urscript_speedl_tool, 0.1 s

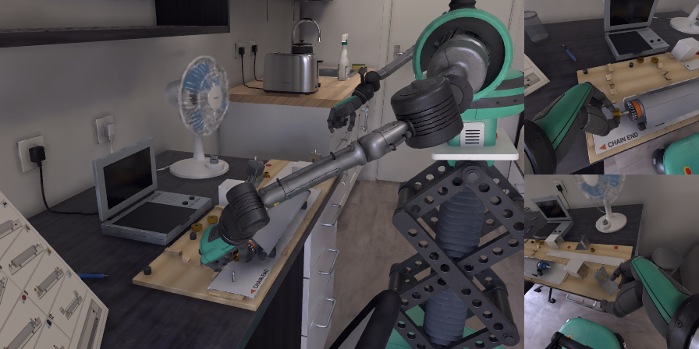R 274 359 1517, -11 71 -69, -93 18 33, 28, tips 15 17 124, 16 77 126, 6 44 74, -10 41 66, -21 39 60. L -53 448 787, 33 81 48, 92 -17 -34, 3, tips 16 -34 124, 16 -60 125, 7 -45 63, -10 -43 56, -22 -42 51. Base. Camera 511, 0 33 94, 100 0 0

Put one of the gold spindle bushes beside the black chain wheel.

speedl(in_tool([0.000, 0.000, 0.000, 0.00, 0.00, 0.00]), a=5) # right
rq_move(181) # right
set_thumb([0.000, 0.000, 0.000]) # right
set_index([0.000, 0.000, 0.000]) # right
set_middle([0.000, 0.000, 0.000]) # right
set_ring([0.000, 0.000, 0.000]) # right
set_little([0.000, 0.000, 0.000]) # right
speedl(in_tool([-0.010, 0.004, 0.021, 0.05, 0.18, -0.03]), a=5) # left
rq_move(255) # left
set_thumb([0.000, 0.000, 0.000]) # left
set_index([0.000, 0.000, 0.000]) # left
set_middle([0.000, 0.000, 0.000]) # left
set_ring([0.000, 0.000, 0.000]) # left
set_little([0.000, 0.000, 0.000]) # left
set_base([0.000, 0.000, 0.00])
